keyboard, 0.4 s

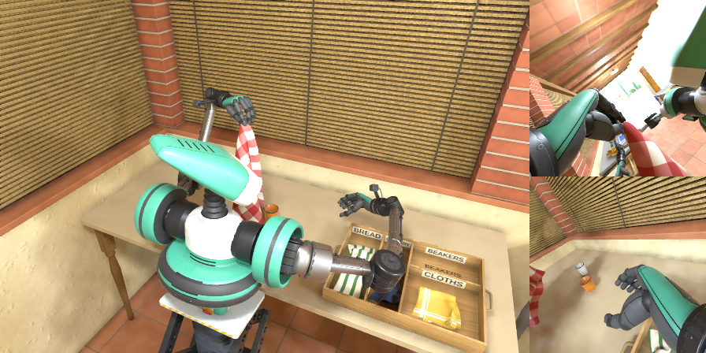R 301 898 1168, -81 57 10, 11 -1 99, 59, tips 15 10 125, 21 84 125, 4 84 125, -13 85 122, -27 87 110. L -74 531 1190, 49 61 -62, -39 79 48, 0, tips 14 -36 125, 21 -49 125, 4 -47 125, -13 -47 121, -28 -49 110. Base. Camera 1915, -1 54 84, 100 1 0

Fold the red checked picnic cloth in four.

-
